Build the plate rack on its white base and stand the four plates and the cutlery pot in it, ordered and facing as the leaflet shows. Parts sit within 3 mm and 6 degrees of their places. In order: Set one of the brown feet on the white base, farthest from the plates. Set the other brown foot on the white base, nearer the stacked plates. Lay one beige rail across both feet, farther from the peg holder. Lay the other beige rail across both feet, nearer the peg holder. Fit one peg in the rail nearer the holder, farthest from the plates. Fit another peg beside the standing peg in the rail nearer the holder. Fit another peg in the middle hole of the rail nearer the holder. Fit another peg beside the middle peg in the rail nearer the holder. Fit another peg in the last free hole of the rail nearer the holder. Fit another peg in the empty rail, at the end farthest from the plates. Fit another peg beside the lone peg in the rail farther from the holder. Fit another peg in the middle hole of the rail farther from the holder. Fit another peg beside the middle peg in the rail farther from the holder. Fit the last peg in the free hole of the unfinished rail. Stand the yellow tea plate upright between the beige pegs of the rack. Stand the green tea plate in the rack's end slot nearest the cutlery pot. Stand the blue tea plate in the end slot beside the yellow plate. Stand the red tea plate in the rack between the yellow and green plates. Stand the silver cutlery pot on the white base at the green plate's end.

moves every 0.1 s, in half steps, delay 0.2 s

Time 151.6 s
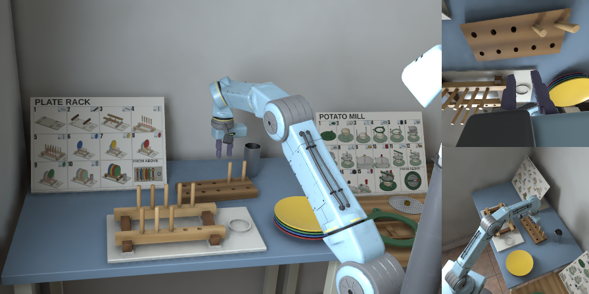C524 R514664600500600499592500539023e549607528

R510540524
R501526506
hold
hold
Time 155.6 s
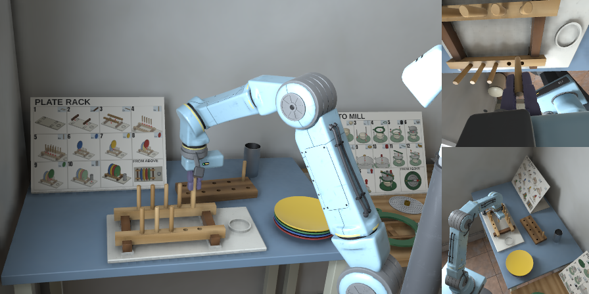C524 R492662530500600500592500539010e550578483

R494538483
R498524497498500501500
hold
hold
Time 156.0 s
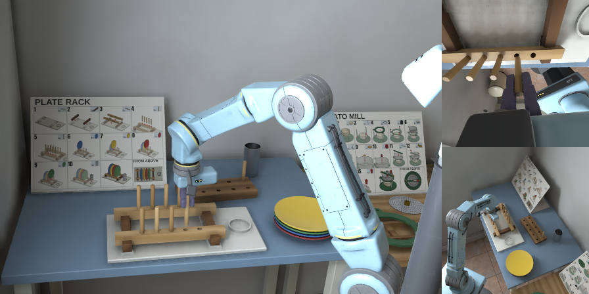C524 R489669524500600499592500539010e547578482

hold
R500504500
R500508500
R500510500
R501510502
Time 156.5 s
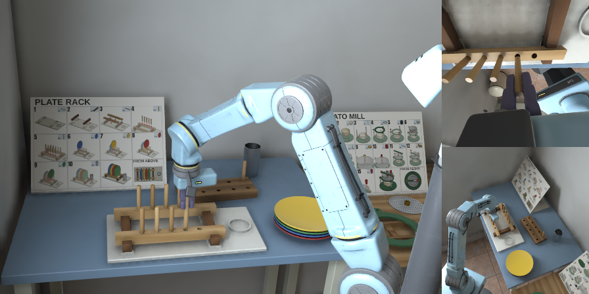C524 R490670524500600499592500539010e547579482

R501512502
R500512500
R500510500
R500512500
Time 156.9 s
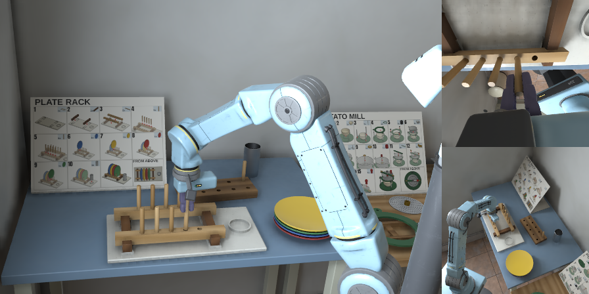C524 R490672524500600499592500539010e546579483

R500512500
R500512500
R501510502
R502510503
